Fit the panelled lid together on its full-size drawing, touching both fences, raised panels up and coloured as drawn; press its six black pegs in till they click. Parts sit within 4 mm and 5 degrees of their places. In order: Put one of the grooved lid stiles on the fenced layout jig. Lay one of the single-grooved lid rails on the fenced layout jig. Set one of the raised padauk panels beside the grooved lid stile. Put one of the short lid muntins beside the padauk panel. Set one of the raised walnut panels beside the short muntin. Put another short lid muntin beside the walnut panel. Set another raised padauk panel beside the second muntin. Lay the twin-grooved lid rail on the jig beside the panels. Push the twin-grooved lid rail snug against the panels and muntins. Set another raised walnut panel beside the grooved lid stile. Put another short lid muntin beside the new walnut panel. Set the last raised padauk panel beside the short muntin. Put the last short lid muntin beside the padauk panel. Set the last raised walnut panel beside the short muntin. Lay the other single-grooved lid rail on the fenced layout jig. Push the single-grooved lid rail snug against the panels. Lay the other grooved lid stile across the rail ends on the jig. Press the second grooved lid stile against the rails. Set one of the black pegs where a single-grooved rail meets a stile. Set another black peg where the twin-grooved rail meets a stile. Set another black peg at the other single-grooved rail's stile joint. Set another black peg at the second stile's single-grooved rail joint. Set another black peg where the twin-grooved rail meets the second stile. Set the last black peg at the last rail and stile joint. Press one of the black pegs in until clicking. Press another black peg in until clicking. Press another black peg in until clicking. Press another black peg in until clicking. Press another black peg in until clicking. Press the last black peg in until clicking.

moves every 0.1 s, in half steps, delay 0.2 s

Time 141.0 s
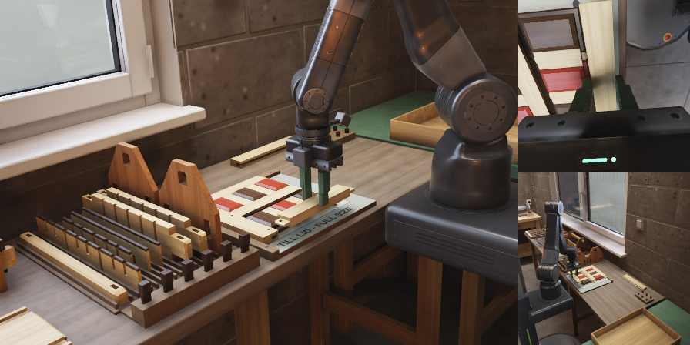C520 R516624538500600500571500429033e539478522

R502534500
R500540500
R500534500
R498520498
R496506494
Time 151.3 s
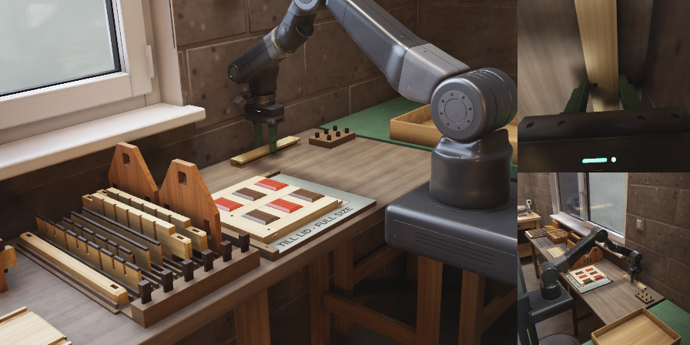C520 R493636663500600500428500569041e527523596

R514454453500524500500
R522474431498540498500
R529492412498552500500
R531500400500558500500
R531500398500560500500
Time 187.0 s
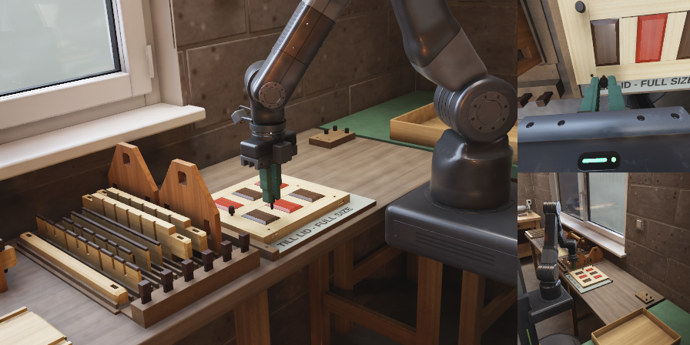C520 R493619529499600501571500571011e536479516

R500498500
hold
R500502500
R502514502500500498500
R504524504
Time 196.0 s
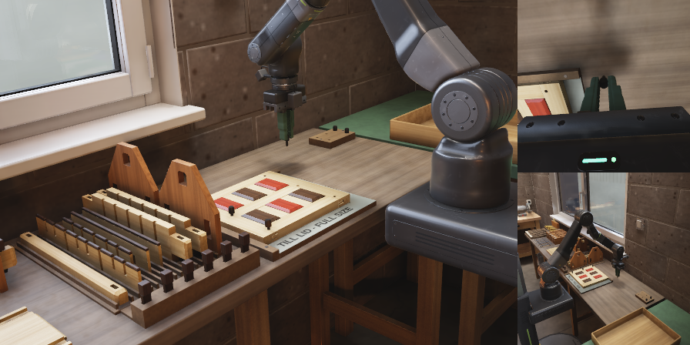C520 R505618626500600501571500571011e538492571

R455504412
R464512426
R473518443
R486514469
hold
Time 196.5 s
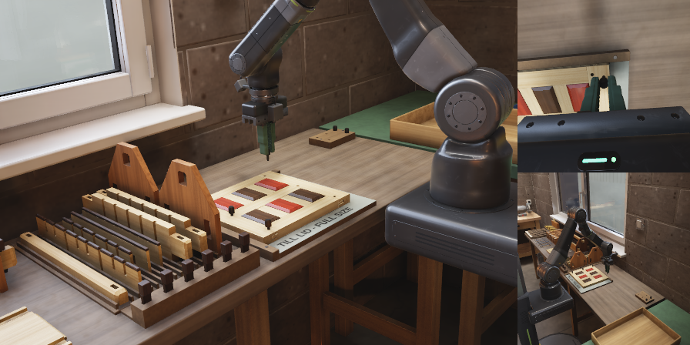C520 R492619603500600501571500571011e532489559

R502500500
hold
hold
hold
hold
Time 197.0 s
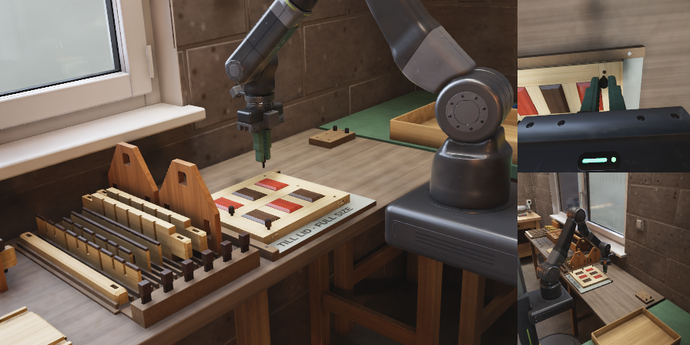C520 R490621599500600500571500571011e530490557

hold
R502498500
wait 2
R504514500
R506526500
R504526500
R502520498
R502518498
R500514500
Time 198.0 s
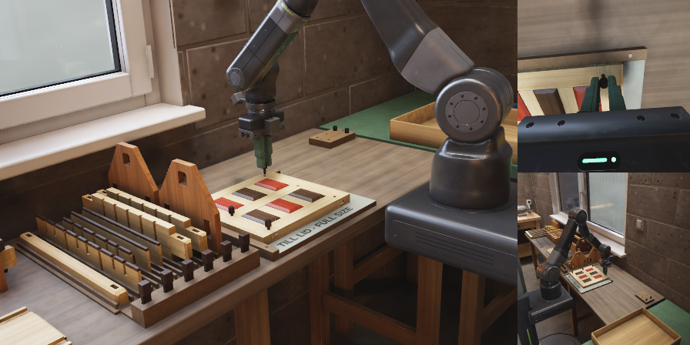C520 R491626599500600500571500571011e528492559

R500508500
hold
hold
hold
R502500500500500500511
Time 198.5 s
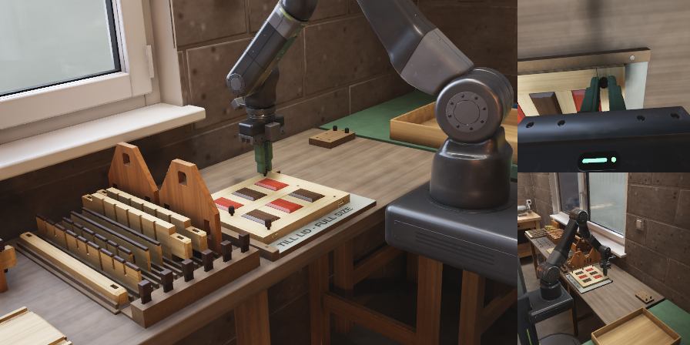C520 R491628599500600500571500571011e526494560

hold
hold
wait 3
R502494500500500500504
R504472504
R511452513
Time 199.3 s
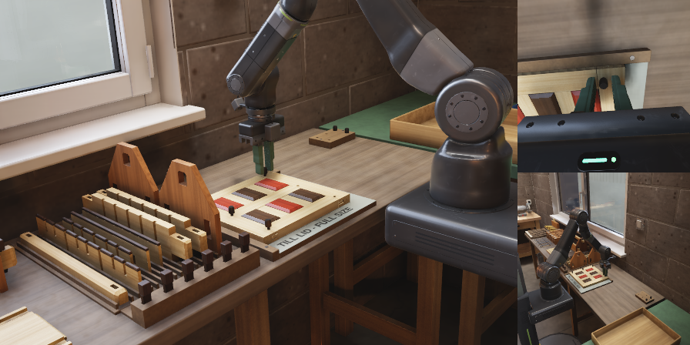C520 R491629599500600500571500571022e526494560

R530462542
R550486569
R560500583
R562502583
R560500583
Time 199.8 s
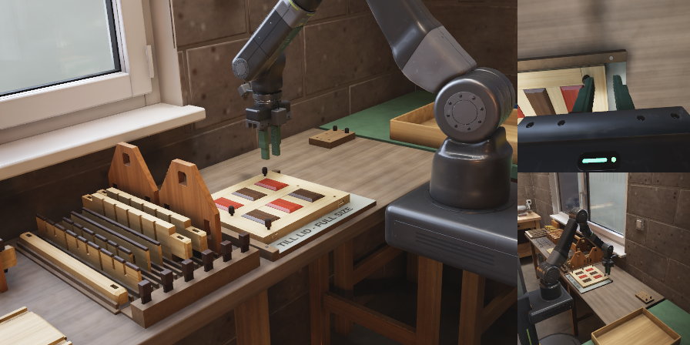C520 R497622608500600500571500571026e532491563

R560500583
R560500583
R560500581
R558500581
R558502581
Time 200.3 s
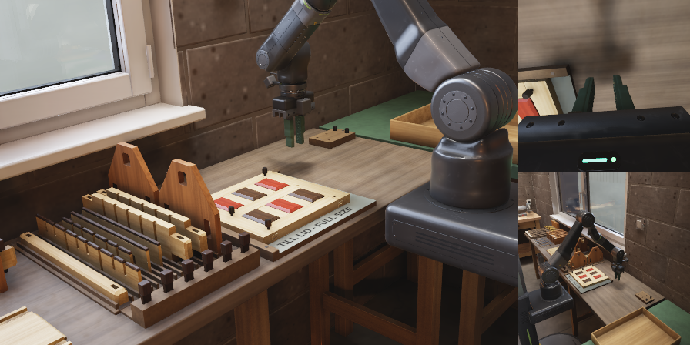C520 R513622631500600499571500571026e540494577

R558500583
R560500583
R560500581
R558500581
R558500581
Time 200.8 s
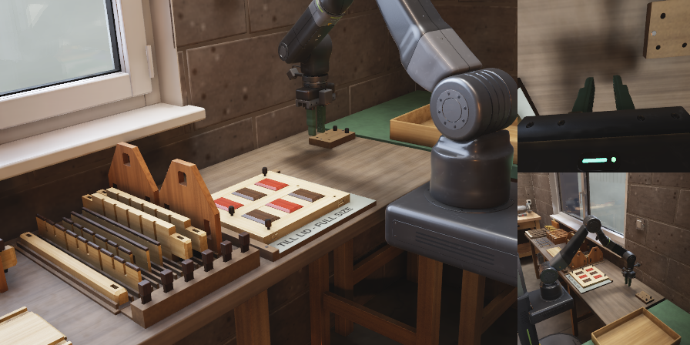C520 R529623654500600499571500571026e548500590

R558500581
R558500581
R556500579
R550500567
R539498552
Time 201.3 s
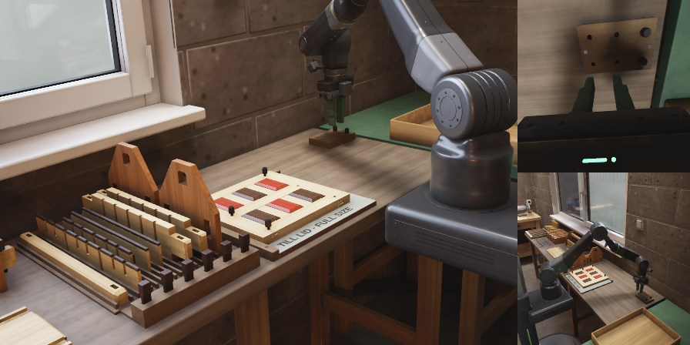C520 R545623676500600499571500571026e557509603

R522498529
hold
hold
hold
hold
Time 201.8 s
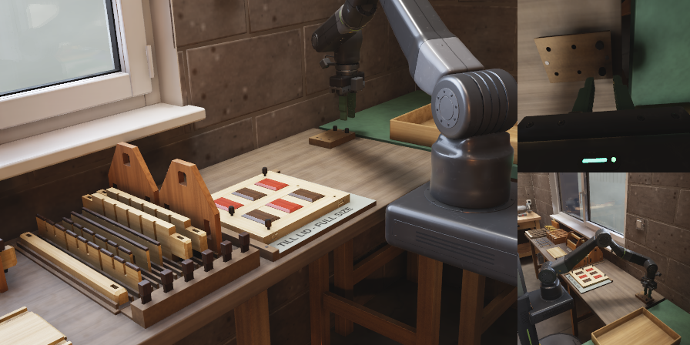C520 R554624689500600499571500571026e561516610

hold
hold
R498496496
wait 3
R500518498
R500538498
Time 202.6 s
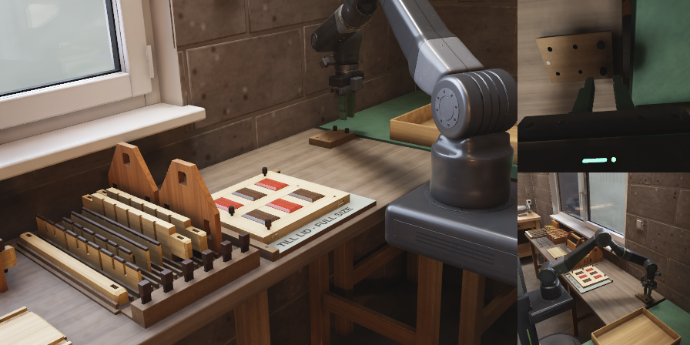C520 R553623688500600500571500571026e561516609

R500546498
R500540496
R498522496
hold
R500498498
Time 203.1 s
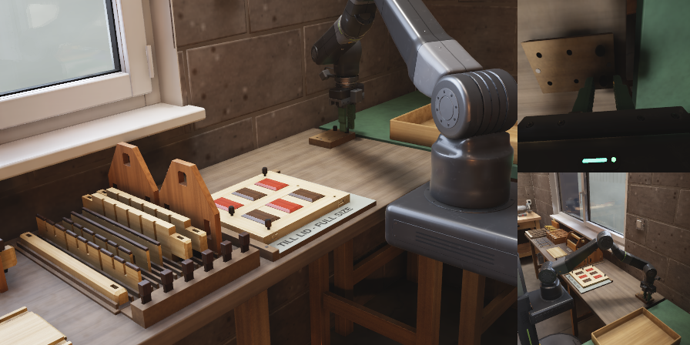C520 R553633688500600500571500571026e560521612

R502498498502500500474
hold
hold
hold
hold
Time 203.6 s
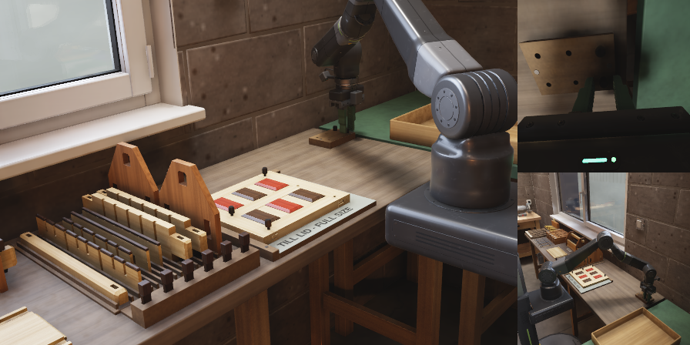C520 R553633688500600500571499571026e560521612

hold
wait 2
R500466498
R498434494
R488422471
R479434445
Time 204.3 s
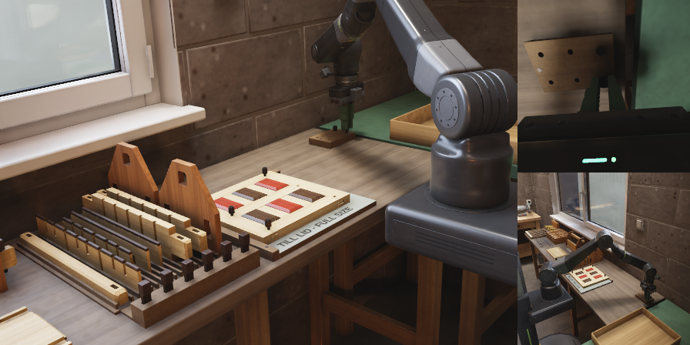C520 R553629688500600501571499571011e560520611

R470458421
R465484408
R461498402498500500500
R461500400
R461498400
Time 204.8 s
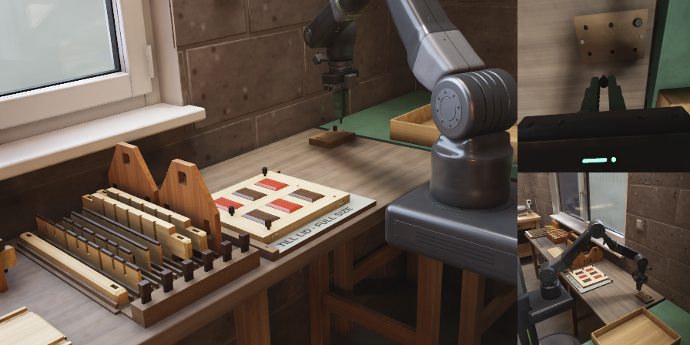C520 R546618670500600501571499571011e558503599

R461498400
R463498400
R463498402
R461498402
R461498402
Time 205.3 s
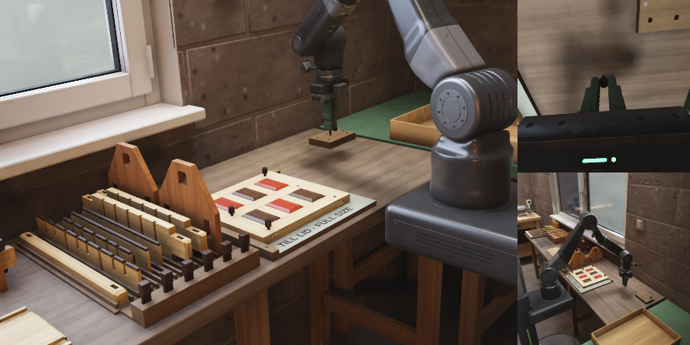C520 R535618644500600500571499571011e553492584

R463498402
R463498402
R463500400
R461500402
R461498402
